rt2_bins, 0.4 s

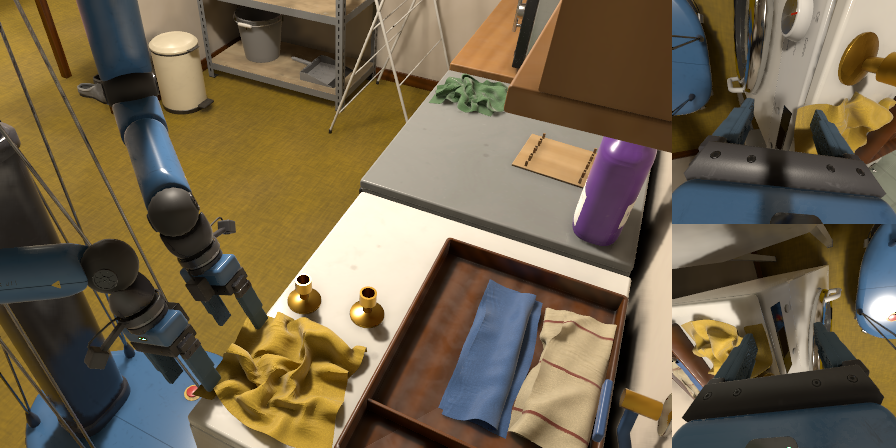R 367 -68 850, 43 0 -90, -90 0 -43, 80. L 367 65 845, 43 0 -90, 90 0 43, 80. Base. Camera 790 -402 1610, -34 66 -67, 89 46 0

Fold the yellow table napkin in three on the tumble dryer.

0 136 128 127 128 128 128 37 128 128 128 128 128 128 39 128 128 128
